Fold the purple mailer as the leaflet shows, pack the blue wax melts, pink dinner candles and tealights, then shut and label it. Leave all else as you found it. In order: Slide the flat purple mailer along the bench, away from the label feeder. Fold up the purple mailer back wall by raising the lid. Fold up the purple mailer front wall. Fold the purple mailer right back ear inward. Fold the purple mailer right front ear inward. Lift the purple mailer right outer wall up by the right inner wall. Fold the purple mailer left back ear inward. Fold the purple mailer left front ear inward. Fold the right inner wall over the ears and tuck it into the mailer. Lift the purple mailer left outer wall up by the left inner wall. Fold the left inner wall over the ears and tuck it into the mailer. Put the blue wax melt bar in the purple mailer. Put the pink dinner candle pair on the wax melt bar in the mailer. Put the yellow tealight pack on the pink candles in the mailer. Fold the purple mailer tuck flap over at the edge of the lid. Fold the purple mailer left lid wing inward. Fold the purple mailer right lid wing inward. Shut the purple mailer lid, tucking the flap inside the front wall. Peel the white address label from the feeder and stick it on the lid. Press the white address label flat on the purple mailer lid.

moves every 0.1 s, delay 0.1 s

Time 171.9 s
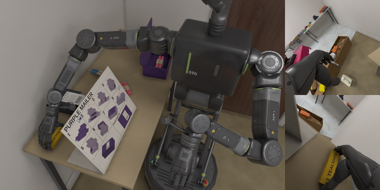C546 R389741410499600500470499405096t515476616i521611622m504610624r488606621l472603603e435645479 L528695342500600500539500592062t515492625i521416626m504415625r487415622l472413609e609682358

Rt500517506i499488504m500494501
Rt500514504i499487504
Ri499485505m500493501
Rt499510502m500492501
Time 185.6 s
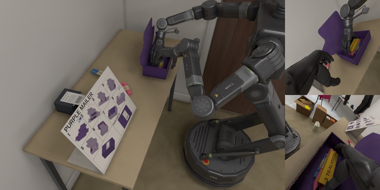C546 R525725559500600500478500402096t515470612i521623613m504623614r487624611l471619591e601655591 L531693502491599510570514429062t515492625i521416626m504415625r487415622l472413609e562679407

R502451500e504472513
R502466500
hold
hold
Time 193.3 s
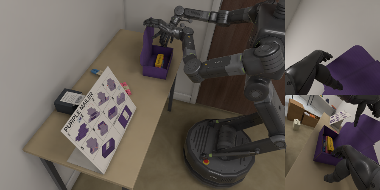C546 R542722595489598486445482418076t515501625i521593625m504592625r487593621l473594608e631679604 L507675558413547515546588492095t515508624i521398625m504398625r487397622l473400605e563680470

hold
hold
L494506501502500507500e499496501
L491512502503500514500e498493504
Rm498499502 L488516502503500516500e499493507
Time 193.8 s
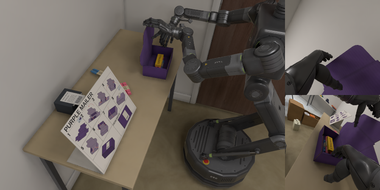C546 R542722595489598486445482418076t515501625i521593625m504592625r487593621l473594608e631679604 L506676559411542515542591493095t515508624i521398625m504398625r487397622l473400605e563679470

L489515502502500513500e501496509
Rm498500502 L490514502e503498508
L492513502500500501500
L491513502500500500500
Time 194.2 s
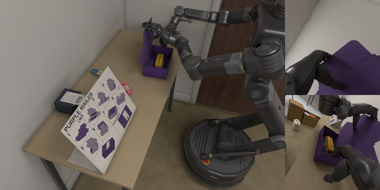C546 R542722594489598486445482418076t515501625i521593625m504592625r487593621l473594608e631679604 L502680560405528516528596496096t515508624i521395624m504398625r487397622l473400605e563678473

L490514501500500503500
L492514501501501507500i500508503
Rm499500501 L497513499501500509500i500511504l499499499
L501514498501500510500i500513504r500501500
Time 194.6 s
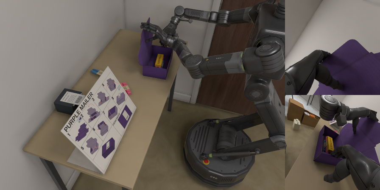C546 R542722594489598486445482418076t515501625i521593625m503593625r487593621l473594608e631679604 L500682560404522517522598497096t515507624i521389622m504398625r487396622l473399604e565678476

L506516496500500508500i500515505
Rm499499502 L514520494500500504500t501502499i500517505r500503500
L523525492i500519506l500498499
Rm500499502 L526532492499499497500t500501500i500523507r501505501
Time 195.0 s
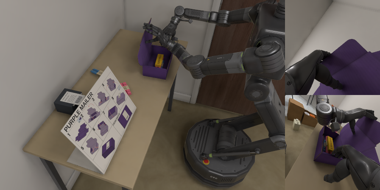C546 R542722594489598486445483419076t515501625i521593625m503593625r487593621l473594608e631679604 L505684559402512517512599499096t515508624i521389622m504398625r487394621l473401605e567681475

L523534493498499496500i500522505r501504501l499497499
Rm500499502 L518531494498500493500i500517503r500501500
L515528495498500490500r500499500
L510522497497500485500i501503501
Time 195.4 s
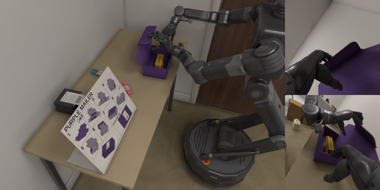C546 R542722595489598486445482419076t515501625i521593625m504593625r487593621l473594608e631679604 L514696557403518517518598497091t515509624i521408627m504398625r488399622l472399604e571687472

Rm499498502 L506520498496499480500i500502501e497501492
L501517500496500478500i500502501e494497493
L497516500496500477500i500503501
L492514501496500477500
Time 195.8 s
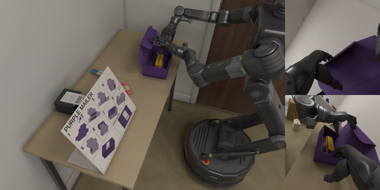C546 R542722595489598486445483419076t515501625i521593625m504593625r487593621l473594608e631679604 L516703556410540516540592494095t515509624i521401626m504398625r488398622l472398604e569688470

L490512502496500478500i500504501
L491509502497500484500
L497503500498500491500i500503500
L511486495498501491500i500501500
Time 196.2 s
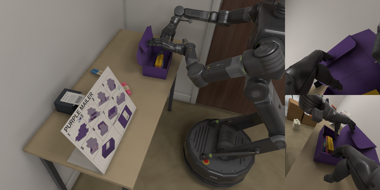C546 R542722595489598486445482419076t515501625i521593625m504593625r487593621l473594608e631679604 L515707557421560514559580490094t515509624i521403627m504397625r488398622l472398604e569687469

L525469487499502486500i500498499
Rm498498503 L536465473503506481500i500496498
L539473459507510478500i500493498
L532484447511513476500i500492497
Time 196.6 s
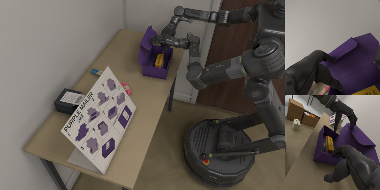C546 R542722595489598486445482419076t515501625i521593625m504593625r487593621l473594608e631679604 L525698551434573518572568488092t515509624i521405627m504398625r488398622l472398604e566689458

R500510499 L521490442513514475500i500492497
R501500499 L500498437515514474500i500493497e497501411
R502488498503502496500 L481505434516514474500i500495498e500488400
R506484491503508497500m499499501 L466509433517513474500i500496499e504475398
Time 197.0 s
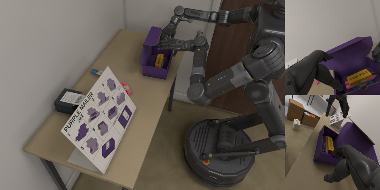C546 R542721594490599487445483418076t515501625i521593625m503592627r487593621l473594608e632678605 L532696531465584541588545483094t515509624i521401626m504398625r488398622l472398604e565691426

R510483480502515499500m501500499 L462509437517512474500i500497499e508467409
R518491470501522499500m501501498 L455509450517510475500e504464436
R522496465501526500500 L447509467516507475500e495467465
R522500463500528500500m501501499 L443510487515504477500e486476496
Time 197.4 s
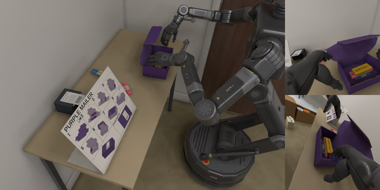C546 R546717587490599491429487431075t515501625i521592625m503591626r487593621l473594608e645680609 L518700510501579561595518476096t515509624i521398625m504398625r488398622l472398604e566678400

R521502461500529501500 L447512503513501479500e480486517
R521501460500529501500 L465512521509500482500
R521501461500527501500 L484512533505500486500
R514499474499519501500 L499507528502500491500
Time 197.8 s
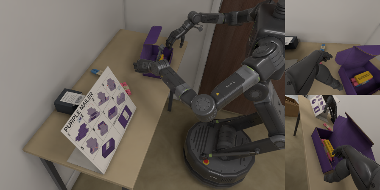C546 R554718573487599497409487462076t515501625i521592625m504592626r487593621l473594608e656684609 L501704513521566572597496475096t515509624i521398625m504398625r488398622l472398604e559675409

R507498488 L503503515
R502498498500503500500
hold
hold
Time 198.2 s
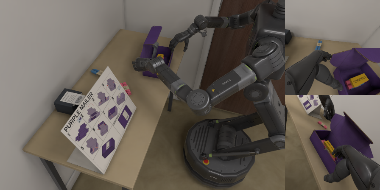C546 R557717568486599498405486474076t515501625i521592625m504592626r487593621l473594608e657686607 L501705518525564573596491475096t515509624i521398625m504398625r488398622l472398604e558676412

hold
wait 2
L503499499
L503498499
hold
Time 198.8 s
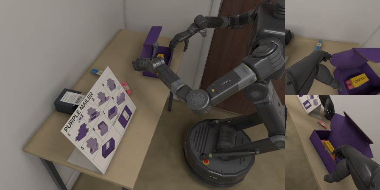C546 R557717568486599498405486474076t515501625i521592625m504592626r487593621l473594608e657686607 L502705518525564573596491475096t515509624i521398625m504398625r488398622l472398604e558676412

hold
hold
R500506500 Lt500496500i500504500m500504500r500503500
R500512499 Lt500494500i500506500m500505500r500505500l501504502
R501516498 Lm500505500l501507503
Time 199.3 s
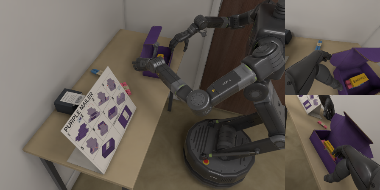C546 R557719568486599498405486474076t515501625i521592625m504592626r487593621l473594607e657687607 L502705518525564573596491475091t515506624i521401626m504400625r488399622l472398604e558676412

R501514499 L503499499500500501500t500495500i500504500m500505500r500505500l500507503
R501514500 L510500499499500503500t500498500i500501500m500501500r500505500l500502501
R501514500 L519502498498501505500t500493501i500504500m500502500l500501501
R502514500 L525504498497501508500t500497500i500502500m500503500
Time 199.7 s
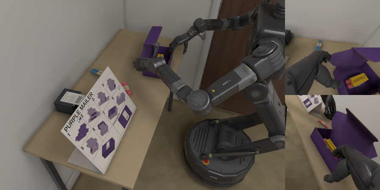C546 R556722568484599498405484474076t515501625i521593625m504592626r487593621l473594608e658688606 L504705518523565572597493475081t515501624i521405625m504404625r488406622l472404607e559677410

L526504500496500510500t500495500m500502500r500504500l500505502
Ri501498501 L527504505495500511500t500491500i500505501m500503500
Ri501497502 L528504510494500512500t500501500i501503500r499500500l500499500
L529504519493499514500
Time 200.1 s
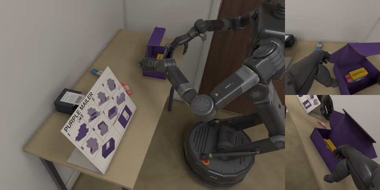C546 R556723568482598497405482474077t515501625i521594625m504593626r487593621l473594608e659688606 L513707518514571569597504475072t515493625i520405625m504407625r488410622l473409609e564682408

Ri501497501m500499499 L526503526493498516500i502503500r500498500
L520502534492496516500
Ri501496501 L512502537492495515500i502504501e503520541
Ri501496501 L504501539492495514500t500501500
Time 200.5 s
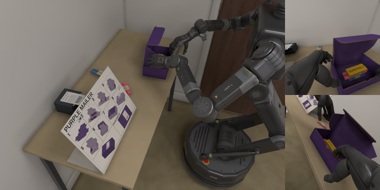C546 R556723568481598497405481474076t515501625i521594625m504592625r487593621l473594608e660688606 L522708527496579561595521478076t515498625i520406625m504408625r488408622l473406607e567691419

Rm500500501 L496502538492495512500
Ri501495501 L488502534492495510500
L482502530493495508500
Ri501494500 L477502524495495506500
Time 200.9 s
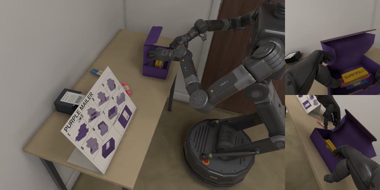C546 R557723568481598497405481474077t515501625i521594626m504592625r487593621l473594608e660688606 L520709539480583552592534482074t515499625i521411626m504408625r488408622l473406607e566693435

L477502519496496504500i500498500
R501512499 L483502511m500499500e495494516
Ri501493501 L491501505499499501500i500497500
L497500500i500498500
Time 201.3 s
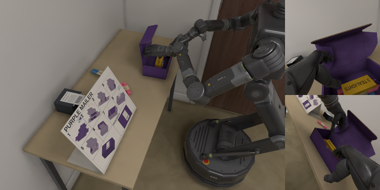C546 R556723568481598497405481474077t515501625i521594625m504592625r487593621l473594608e660688606 L513709546474584548591537485075t515499625i522409626m504409625r488408622l473406607e564691442

Ri501492501 L501500497
L515502486502503497500
R501510499 L531504475503507494500i499499500m500498501
R501499499i501491501 L543504470497511493500i499499499m500499500e503501459
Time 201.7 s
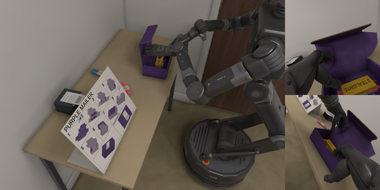C546 R556723568481598497405481474076t515501625i521594625m504592625r487593621l473594608e659688606 L516710543476584549592536484076t515499625i522408626m504408625r488408622l473406607e566693436

R501487501501501494500 L546503476489514494500e495491470
R500477512496502494500 L545504485481517498500m500501500e487484486
R498472527491505494500i499500501 L542506492477518500500
R497476546484508492500i499505500 L538508497476519503500
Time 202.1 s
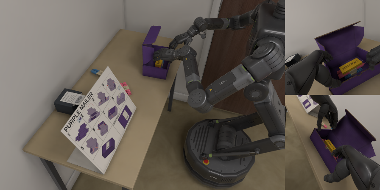C546 R556718570486599494404486476072t515501625i522586626m504592626r487593621l473594608e658684609 L533712535488591539589527463077t515499625i521407625m504407625r488408622l473406607e563689429

R495479557478511491500i499506500 L534511501477519504500
R491482563475513491500i500504499 L529514502480519505500
R485484560474514492500 L524515502483516504500
R475486553475514493500 L515517500490511502500
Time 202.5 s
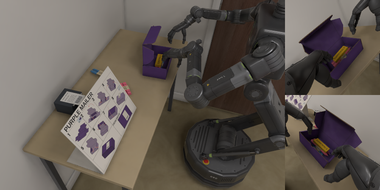C546 R554710591495595469401492493075t515501625i521591626m504592626r487593621l473594608e656678613 L545717534489598514575518436076t515499625i521407625m504408626r488408622l473406607e560686433

R465488547475514494500 L507519499495505501500
R455490540475515495500 L502520498
R450492534476516495500 L500518499
R451494523479514496500 L501516498
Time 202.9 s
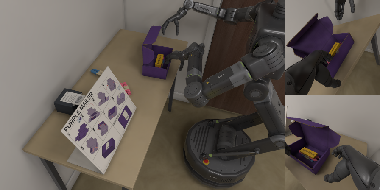C546 R541706607493580440401501513075t515501625i521592625m504592626r487593621l473594608e638677609 L548722534488599509570515430077t515499625i520407625m504407625r488408622l473406607e561687434

R456497510483512497500 Li501501501e501501500
R465502492488508499500
R475505479493504499500
R486505480 Li502503501
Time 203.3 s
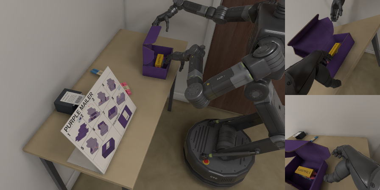C546 R525704608487565425403508525075t515501625i521592625m504592626r487593621l473594608e623674602 L548723534486598512570518431078t515499625i520406625m504406625r488408622l473406607e561687433

R494502490 Lm501502501
hold
Li502504501
Lm500503500
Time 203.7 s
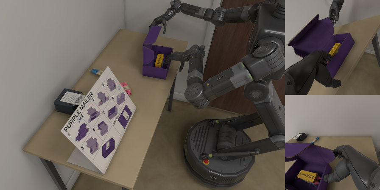C546 R523705604487564425404509525075t515501625i521592625m504592626r487593621l473594608e622674602 L548723534485598512570519431077t515499625i520407625m504407625r488408622l473406607e561687433

hold
Li502504501
R498501501
hold
R498501501 Li503504501
Lm501503501
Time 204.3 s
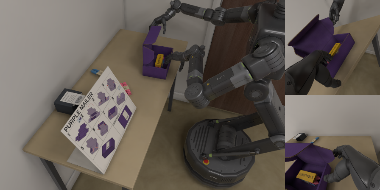C546 R523705605486564425404509525075t515501625i521592625m504592626r487593621l473594608e622674601 L548723534485598512570519431077t515499625i520407625m504407625r488408622l473406607e561687433

Li503505501
L501513499
R502500499500500501500
R510502495502500502500
R518503492504500504500 Lm500502500
R524504489507499506500
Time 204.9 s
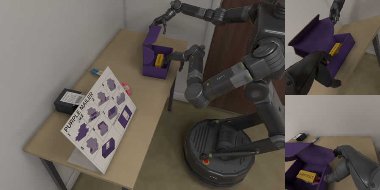C546 R525706604485565426403507525075t515501625i521592625m504592626r487593621l473594608e627678603 L547723534485598512570519431076t515499625i521408625m505408626r488408622l473406607e561687433

R524503487509500507500
R523503482510500508500e543514509
R520503476511501508500 Lm499502500
R516503468512501509500i500498501
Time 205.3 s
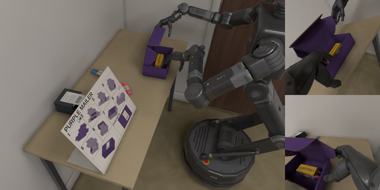C546 R533707599478572434404494526077t515501625i521595625m504593626r487593621l473594608e644684606 L548722534485598512570519431076t515499625i521408625m504408625r488408622l473406607e561687433

R508503463514502510500i500496501 Lm499501500
R499502460515503510500
R490502461515504510500i501496501
R482502464514505508500
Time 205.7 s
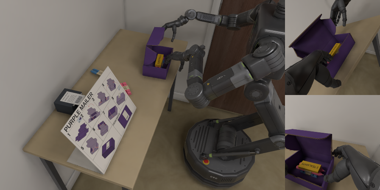C546 R536708587467580450406478527076t515501625i519593625m504592626r487593621l473594608e652688605 L548723534485598512570519431076t515499625i521407625m504408625r488408622l473406607e561687433

R475502469512505507500i503497501
R470502477510506504500i503498500
R468502485508505503500 Lm500501501
R467502491507505502500i501501499
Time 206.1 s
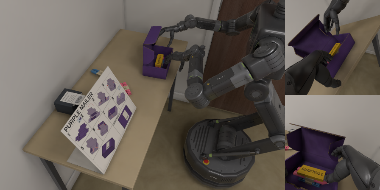C546 R527709577457583465411466529074t515501625i522588626m504592626r487593621l473594608e644694597 L548723534485598512570519431077t515499625i521407625m503407625r488408622l473406607e561687433

R472502496506503502500i501503499 Lm501502501
R483502498503502501500i500503499 Li503506501m501502500
Ri499502500
Rm501502499
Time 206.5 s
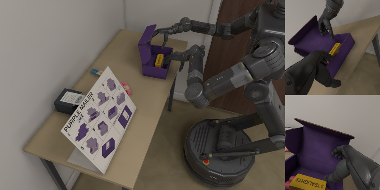C546 R519710575454584471413462531074t515501625i522591625m504590626r487593621l473594608e638696592 L548723534485598512570519431077t515499625i521407625m504408625r488408622l473406607e561687433

R508500504498498499500i499501500m501503499
R528499511493495497500
R542499523489493495500m500503500 Lm500502500
R541498535485492493500
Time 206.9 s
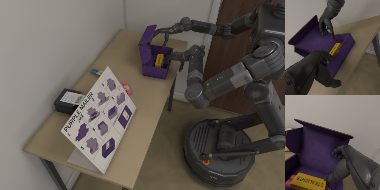C546 R525709577456583466411466529075t515501625i521591625m505593625r487593621l473594608e646693599 L548723534485598512570519431077t515499625i522407625m505408625r488408622l473406607e561687433

R529495542486491492500m499500500
R516489546489489492500m500499500 Li502507501
R507481542497485494500
R500468534507479498500 Lm499502500
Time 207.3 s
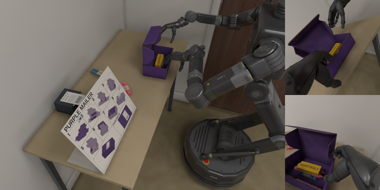C546 R536707592470580449405478522076t515501625i521592625m504593625r487593621l473594608e650682609 L548723534485598512570519431076t515499625i521407625m504408625r488408622l473406607e561687433

R495459525516473502500
R491455520521470504500
R484455516521468505500
R474454511518467506500
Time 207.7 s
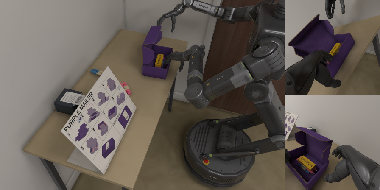C546 R535692602484589457404476485076t515501625i521592625m504593625r487593621l473594608e636671611 L548723534485598512570519431076t515499625i521408625m504408625r488408622l473406607e561687433

R467459500514466506500
R463469486510469505500 Lm500501501
R464482470507473504500 Li502507501
R467497454504477504500 Lm501500501
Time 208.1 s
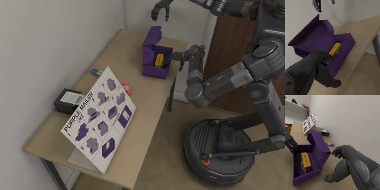C546 R524679601493594468421475444076t515501625i521592625m504593625r487593621l473594608e610654601 L548722534485598512570519431076t515499625i521408625m504408625r488408622l473406607e561687433

R474507452502483503500
R485508468501491502500
R494503489501497501500
R500501501
